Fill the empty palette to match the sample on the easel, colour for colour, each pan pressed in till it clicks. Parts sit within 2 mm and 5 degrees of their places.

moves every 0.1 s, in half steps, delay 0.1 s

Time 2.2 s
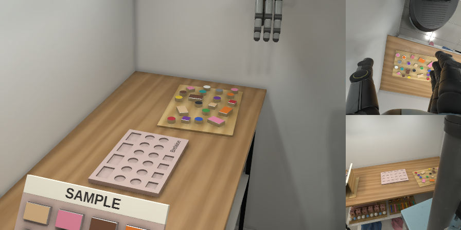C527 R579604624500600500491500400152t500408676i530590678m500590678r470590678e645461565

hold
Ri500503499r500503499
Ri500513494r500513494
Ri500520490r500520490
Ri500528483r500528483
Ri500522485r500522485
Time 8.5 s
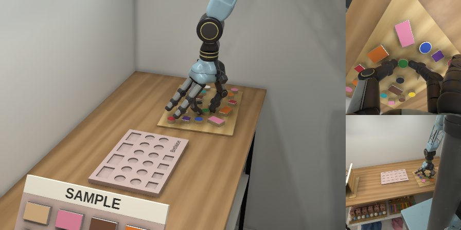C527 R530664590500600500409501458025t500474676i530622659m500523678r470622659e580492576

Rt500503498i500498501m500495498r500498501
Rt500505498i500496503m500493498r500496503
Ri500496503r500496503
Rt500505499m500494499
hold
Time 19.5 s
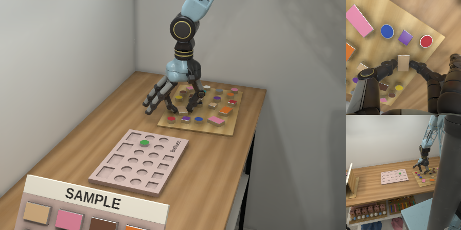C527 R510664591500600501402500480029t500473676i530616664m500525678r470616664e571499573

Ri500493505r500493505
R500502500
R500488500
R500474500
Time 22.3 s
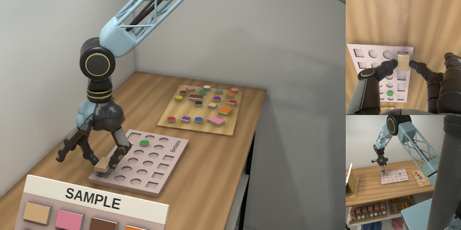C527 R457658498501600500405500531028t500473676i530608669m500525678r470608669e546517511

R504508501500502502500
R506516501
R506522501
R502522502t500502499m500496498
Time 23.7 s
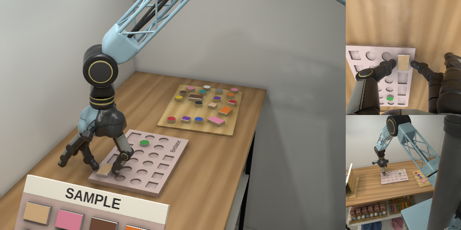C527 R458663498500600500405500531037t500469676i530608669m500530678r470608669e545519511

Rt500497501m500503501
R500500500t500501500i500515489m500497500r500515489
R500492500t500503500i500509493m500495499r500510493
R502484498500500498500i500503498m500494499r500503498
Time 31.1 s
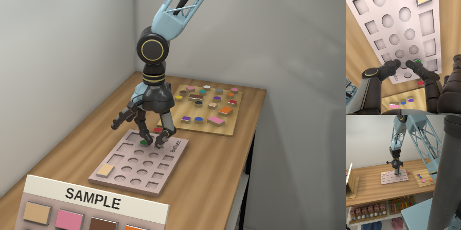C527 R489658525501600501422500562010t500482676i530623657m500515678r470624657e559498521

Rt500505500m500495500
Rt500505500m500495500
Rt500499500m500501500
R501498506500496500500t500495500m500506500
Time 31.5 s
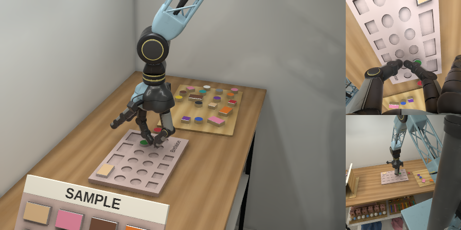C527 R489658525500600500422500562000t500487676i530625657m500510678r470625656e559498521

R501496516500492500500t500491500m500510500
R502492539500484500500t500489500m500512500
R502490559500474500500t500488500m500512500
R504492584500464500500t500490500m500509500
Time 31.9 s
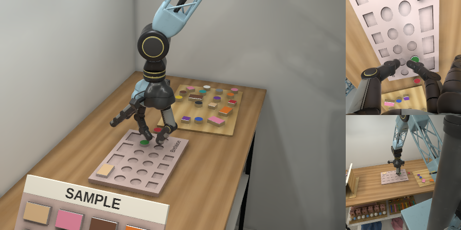C527 R489657530500600501417500555019t500478676i530625657m500520678r470625656e559497524

R507496603498458500500
R506502600498458500500t500497500
R506508588500462500500
R504512561500472500500
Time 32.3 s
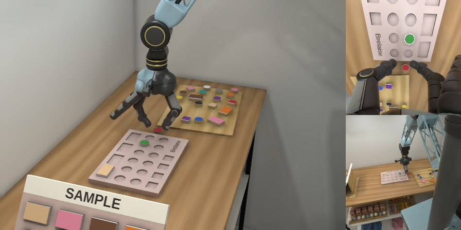C527 R490657550500600500404500529033t500471676i530625657m500527678r470625656e561497540

R504510539500484500500
R502506523500492500500
hold
hold
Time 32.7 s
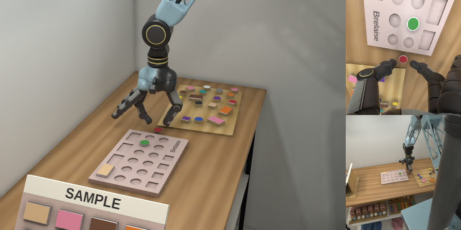C527 R491658557500600500402500518033t500471676i530625657m500527678r470625656e561498548

hold
R500506500
R500514500
R500528502
R500536502
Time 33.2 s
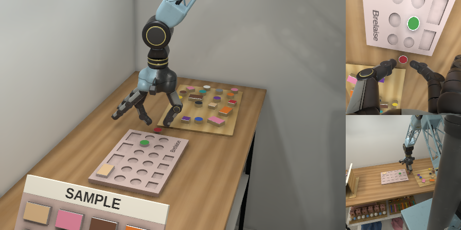C527 R491660557500600500402500518033t500471676i530625657m500527678r470625656e560499548

R502534500
R500522500
R500510500
hold
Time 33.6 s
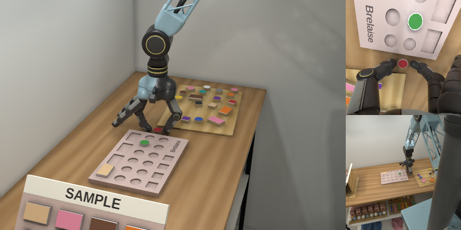C527 R491666557500600500402500518033t500471676i530625657m500527678r470625656e557503548

hold
Rt500504500m500497500
Rt500505500m500495500
hold
Rt500505500m500495500
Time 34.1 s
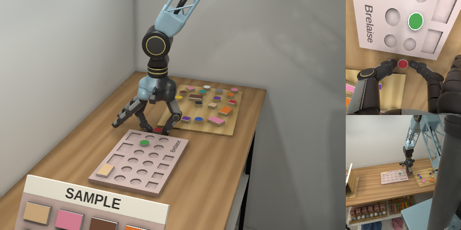C527 R491666557500600500402500518028t500473676i530625657m500524678r470625656e557503548

Rt500505500m500495500
Rt500502499m500498499r500499501
Rt500503498i500497503m500495498r500495505
Ri500494505r500493506
Rt500505499i500493506m500494499r500493506
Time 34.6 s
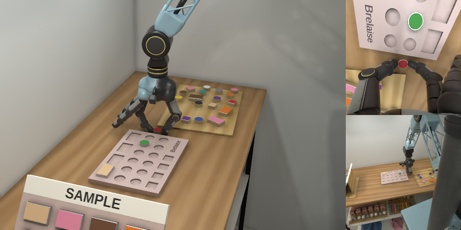C527 R491666557500600500402500518025t500474676i530623658m500522678r470623659e557503548

Ri500494505r500494505
Ri500495504m500495499r500494504
hold
Rr500497502
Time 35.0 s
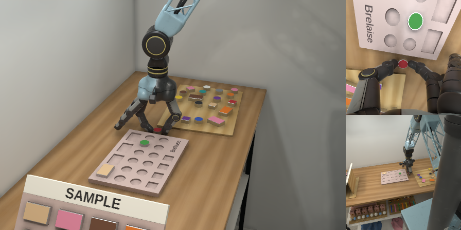C527 R491666557500600500402500518024t500475676i530616664m500522678r470614665e557503548

R500494500i500498502m500494498r500495503
R500478500
R500466500t500504499i500499500m500495498
R502466500i500501499r500499500
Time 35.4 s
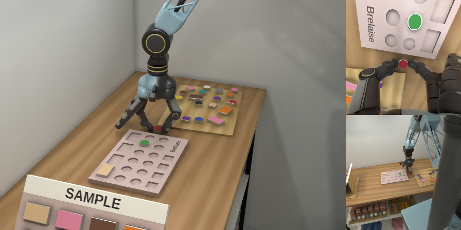C527 R491664557500600500402500518024t500475676i530613666m500522678r470609668e558502548

R501474496
R498482486500498500500
R496486465500492500500i500505496r500502499
R492492438500486500500
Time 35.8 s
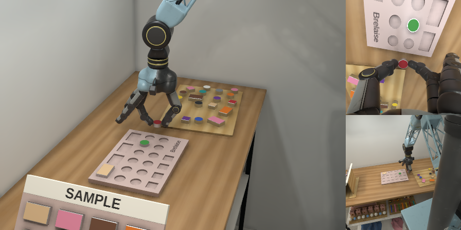C527 R490659556500600500401500517024t500475676i530612668m500522678r470609668e561499547

R488496413500480500500
R486500390500474500500
R486500380500472500500
R486500376500472500500
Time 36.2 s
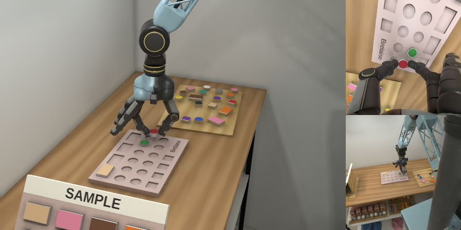C527 R488658537500600500400500501024t500475676i530612668m500522678r470610668e560498539

R487500384500472500500
R488500399500476500500
R490500423500482500500
R494500450498488500500
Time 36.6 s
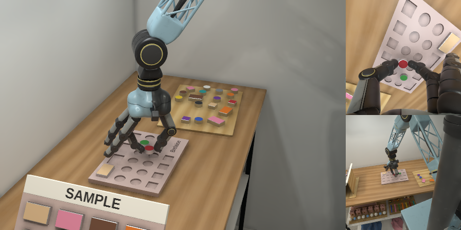C527 R486658514500600500401500484024t500475676i530612668m500522678r470610668e558499528

R496500473498494500500
hold
R500500498
hold
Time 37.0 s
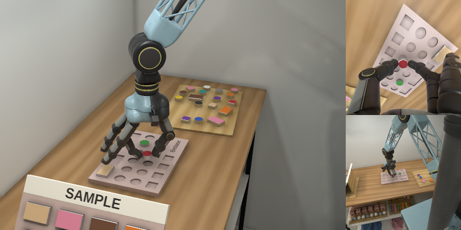C527 R485658509500600500402500480024t500475676i530612668m500522678r470610668e557500525

hold
R500500500
R500502500
R502510500
R504518499
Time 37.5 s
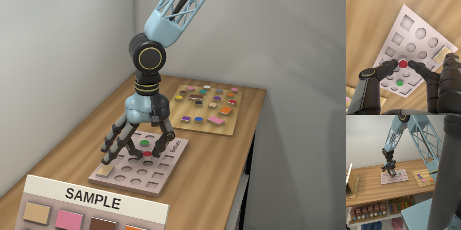C527 R485658509500600500402500480024t500475676i530612668m500522678r470610668e557500525

R504522499500498500500
R500522500t500503499i500504497m500496499
Rt500501500i500501499m500499500
R500504500t500499500i500501500m500501500
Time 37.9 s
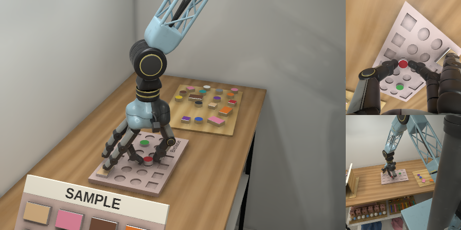C527 R485663509500600500402500479024t500475676i530612668m500522678r470610668e555502525

hold
Rt500498500i500501499m500501500
R500502500i500500501
Rt500496500i500498502m500503500
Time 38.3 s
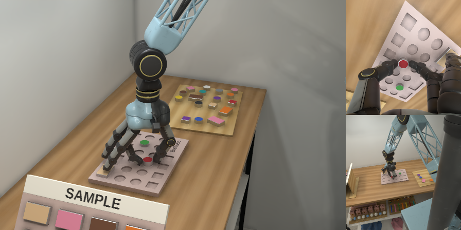C527 R486663509500600500402500479026t500474676i530612668m500524678r470610668e555503524

Rt500495500i500499500m500504500
Rt500495500i500503498
Rm500503500
Rm500503500
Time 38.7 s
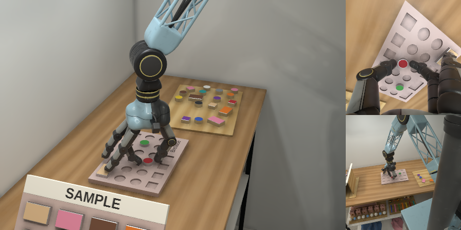C527 R486663509500600500402500479033t500470676i530608670m500526678r470610668e555503524

Rt500498501
R500500500
R500492500t500501500i500512490m500497500r500513490
R504484501t500503499i500509493m500494499r500508495
R515478505503500494500i500505496r500501499
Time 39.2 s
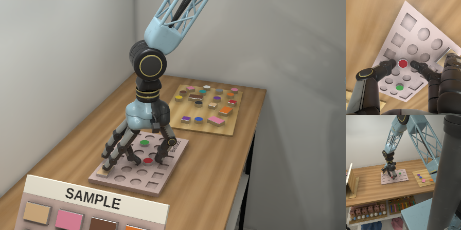C527 R486662509500600500402500479036t500469676i530614666m500528678r470613666e555502524

R529480509504500488500t500501500i500505496m500501500r500506495
R527498509502500488500i500505495m500503501
R517518505501500492500i500505495
R508526503i500504496
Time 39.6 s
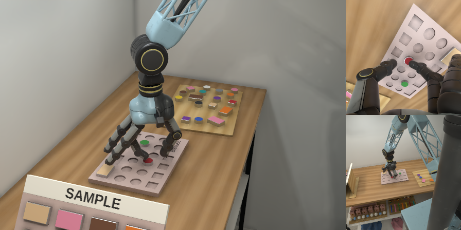C527 R490659510505600501402506479031t500471676i530621660m500525678r470622659e557500524

R504524501i500503497
Ri500503497m500503502
R506520501m500503503
Ri500503497
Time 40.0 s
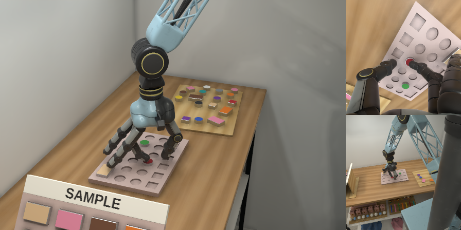C527 R490661510505600501402505479030t500471676i530620662m500524675r470624657e556501524

Ri500503497
R506516501t500497500i500506494m500508505
R506502501i500507494m500510505
R506488503m500511505
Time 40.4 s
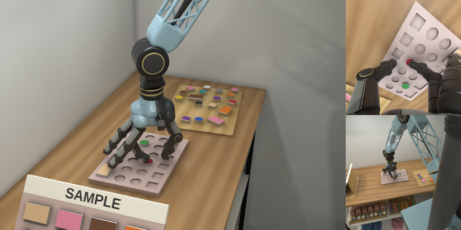C527 R490661510505600501402505479032t500470676i530618663m500525676r470624657e556501524

R505482505500500502500i500503497m500511504
R510482512498498510500i500503497
R531484536496490510500m500498499
R548484563497482508500i500503497m500495498
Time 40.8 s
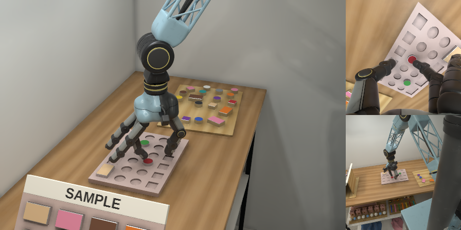C527 R492658512502600501403502478045t500468676i530621661m500536681r470624657e559498525

R564488588499476504500i500505496
R575490600500474500500m500497499
R578494604500472498500
R578498606500472498500
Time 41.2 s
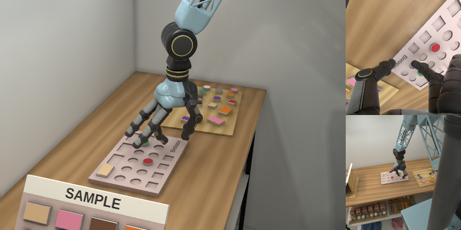C527 R506656530499600500408499461040t500468676i530623659m500531679r470624657e567490537

R580502607500470498500
R580504605500470500500
R580506605500472500500
R578506602500474498500
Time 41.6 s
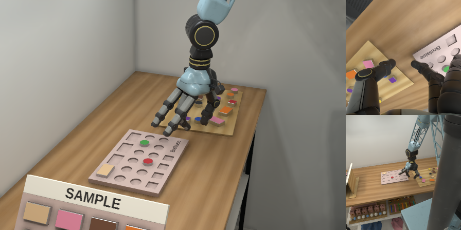C527 R522656552499600500419499442039t500468676i530623658m500530679r470624657e575485552

R570508593500476498500
R560508579500478498500
R543506556500484500500
R527504535500490500500
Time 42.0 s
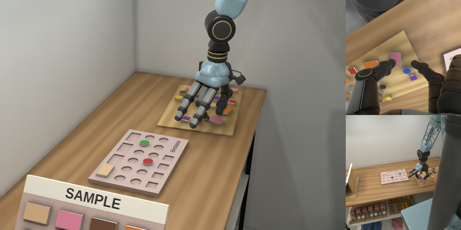C527 R535658570499600500430500429039t500468676i530623658m500530679r470624657e584484567

R512502516
hold
hold
hold
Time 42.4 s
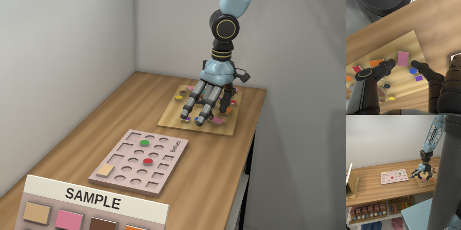C527 R538658573499600500432499427039t500468676i530623658m500530679r470624657e586484570

R500506498
R502512498
R502522498500500498500
R502528500
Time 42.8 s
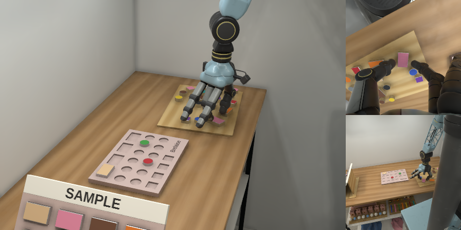C527 R538660573500600500432500427039t500468676i530623658m500530679r470624657e585485570

R500526500
R500518500
R500508500
hold
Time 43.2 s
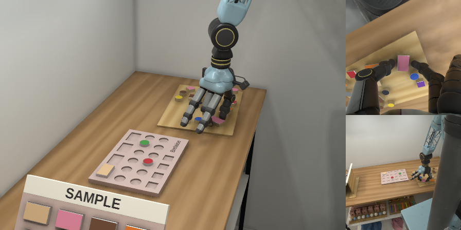C527 R538664573500600500432500427039t500468676i530623658m500530678r470624657e581488571

hold
Rt500503500i500501499m500496500
Rt500505500m500494500
hold
Rt500505500i500502498m500494500
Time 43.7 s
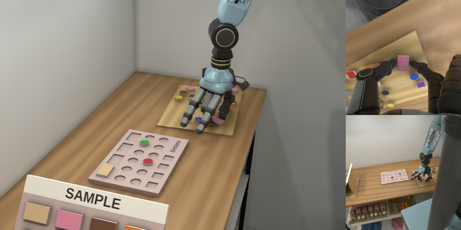C527 R538664573500600500432500427033t500471676i530623659m500527678r470624657e581488571

Rt500505500m500494500
Rt500501500m500498500
Rt500503499i500500499m500494498r500496503
Ri500497502r500493506
Rt500504499i500496503m500492498r500492506
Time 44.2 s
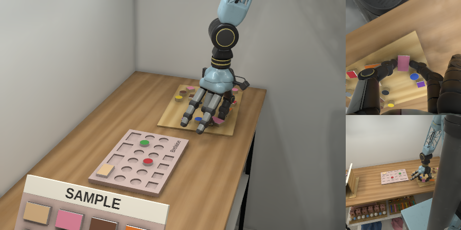C527 R538664573500600500431500427029t500473676i530620661m500525678r470622659e581488571

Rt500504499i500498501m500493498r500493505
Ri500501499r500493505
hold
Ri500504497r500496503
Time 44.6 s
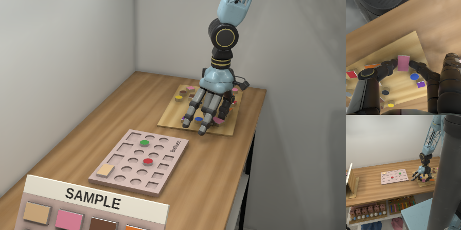C527 R538664573500600500432500427028t500473676i530612668m500524678r470614665e581488570

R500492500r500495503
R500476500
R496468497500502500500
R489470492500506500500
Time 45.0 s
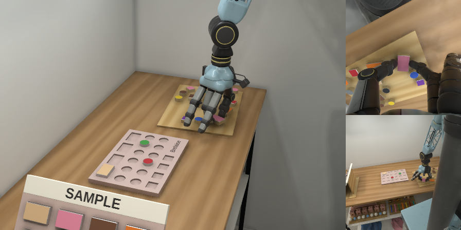C527 R538661573500600500431500427026t500474676i530613667m500523678r470609668e583487570

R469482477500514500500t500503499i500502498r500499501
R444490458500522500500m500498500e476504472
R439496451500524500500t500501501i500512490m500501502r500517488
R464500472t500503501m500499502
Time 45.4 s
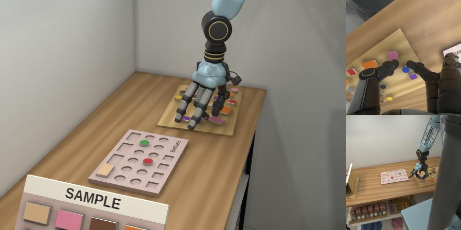C527 R530658567500600500423500436017t500477675i530611668m500518677r470608669e582485566

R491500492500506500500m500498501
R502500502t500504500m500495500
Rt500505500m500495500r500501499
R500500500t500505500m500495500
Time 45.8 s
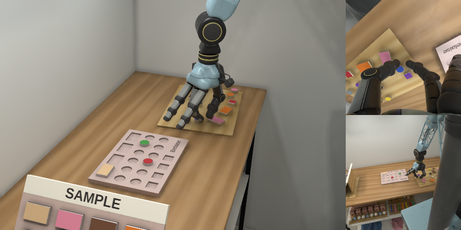C527 R528658565500600500420500439012t500480676i530623659m500515678r470625657e580486563

Rt500504500m500495500
Rt500505500m500495500
Rt500500501i500502498m500502500
R505500505500496500500t500496500m500507500
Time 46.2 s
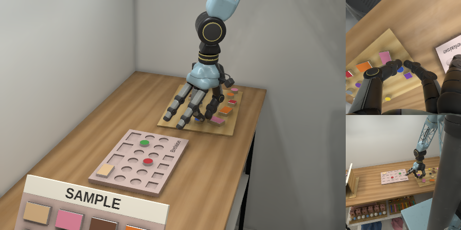C527 R528658565500600500421500439001t500486676i530623659m500510678r470625657e580486564

R516500513500492500500t500491500m500511500
R532500526500482500500t500489500i500503497m500512500
R546500538500474500500t500488500m500512500
R547500536500474500500t500489500m500510500
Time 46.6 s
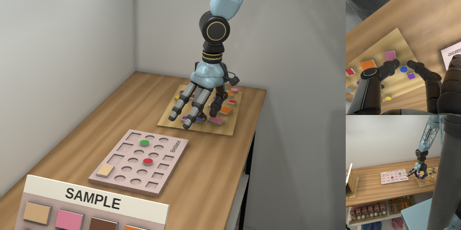C527 R532658568500600500426500432021t500477676i530622659m500521678r470625657e582485566

R534500528500480500500m500507500
R518500513500488500500
hold
hold
